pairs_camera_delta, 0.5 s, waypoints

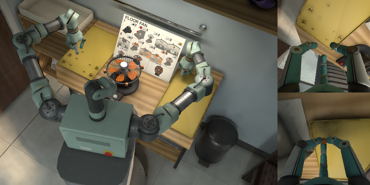R 285 -125 1690, -10 51 85, 47 78 -41, 8, tips 0 -13 146, 12 8 147, -8 4 146. L -371 -262 1589, -5 55 84, 75 -53 39, 40, tips 0 28 147, 24 -14 146, -24 -14 146. Base. Camera 2167, 5 -54 -84

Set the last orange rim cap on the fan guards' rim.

R: position x=-84 y=+32 z=-84 rotation rx=-1.2 ry=+2.6 rz=+3.0 grip=-8 thumb thumb_x=+0 thumb_y=+9 thumb_z=-4 index index_x=-12 index_y=-7 index_z=-6 middle middle_x=+10 middle_y=-4 middle_z=-5 | L: position x=+1 y=+1 z=-2 rotation rx=+0.1 ry=-0.1 rz=+0.0 grip=+1 index index_x=+0 index_y=+0 index_z=+0 middle middle_x=+1 middle_y=+0 middle_z=+0 | base forward=+0 left=+0 turn_left=+0.0
